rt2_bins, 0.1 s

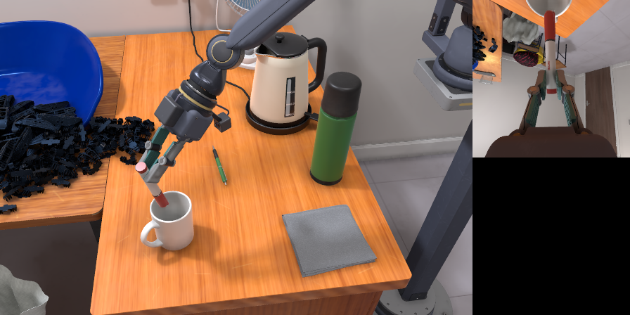R 758 184 227, 60 27 -75, -52 85 -11, 16. Camera 678 706 727, -9 -73 -68, -99 12 0

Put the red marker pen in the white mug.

0 126 127 122 128 128 128 255
